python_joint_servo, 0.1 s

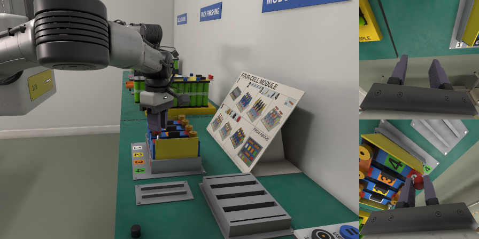R joints 107 45 -112 117 96 -76 110, 458 -195 909, 0 0 -100, -65 -76 0, 21. L joints 107 47 -98 116 102 -89 56, 460 200 989, 0 0 -100, -20 -98 0, 46. Torso joints 230. Base. Camera 413 -902 1164, 15 94 -32, 99 -15 2
right.servo_j([1.862, 0.789, -1.954, 2.048, 1.674, -1.326, 1.913])
right.gripper.move(0.021)
left.servo_j([1.859, 0.825, -1.712, 2.020, 1.774, -1.551, 0.975])
left.gripper.move(0.046)
torso.move(0.230)
base.move(0.000, 0.000, 0.000)

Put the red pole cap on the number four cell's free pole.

right.servo_j([1.849, 0.749, -1.945, 2.040, 1.672, -1.317, 1.946])
right.gripper.move(0.012)
left.servo_j([1.858, 0.825, -1.712, 2.020, 1.774, -1.550, 0.976])
